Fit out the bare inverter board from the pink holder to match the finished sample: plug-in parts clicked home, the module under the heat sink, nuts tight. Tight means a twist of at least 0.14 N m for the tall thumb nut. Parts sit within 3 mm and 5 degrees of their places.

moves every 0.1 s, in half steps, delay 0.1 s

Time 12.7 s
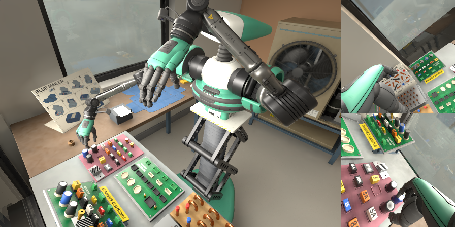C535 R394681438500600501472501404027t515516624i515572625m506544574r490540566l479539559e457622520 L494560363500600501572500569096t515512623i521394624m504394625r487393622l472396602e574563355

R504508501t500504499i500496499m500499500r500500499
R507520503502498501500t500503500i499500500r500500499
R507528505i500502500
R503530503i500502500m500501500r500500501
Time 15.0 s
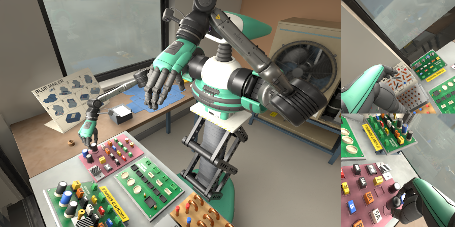C535 R398680436499600502473501404014t515527624i515568625m506544570r490540563l478540556e458622522 L499560359500600500572500569096t515512623i521394624m504394625r487393622l472396602e582562353

R588492431 L599500424e590528487
R589500427 L596500425e584528493
R591502427 L596498427e580528498
R591500429 L596498427e574526502
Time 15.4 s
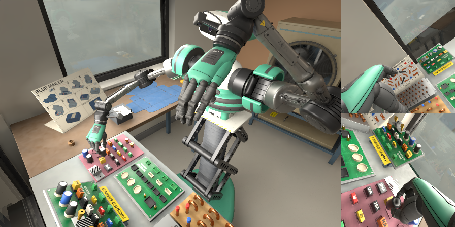C535 R417678420499600502473501404014t515526625i515567625m506544568r490541561l478540556e458625519 L521560342499600501572500569096t515512623i521394624m504394625r487393622l472396602e604568350

R591498429 L598500426
R591500429 L600500427
R585504432 L598498428
R573512442 L581498438
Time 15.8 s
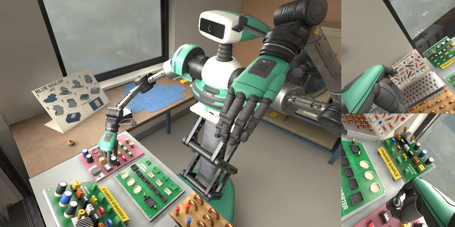C535 R435678406499600501473501404014t515526625i515567625m506544568r490541561l478540556e459630510 L541560328499600501572500569096t515512623i521394624m504394625r487393622l472396602e617573352

R555520455 L557500455
R533518474t501505499i500497500r500500499l501501499 L530500477
R514510490
hold
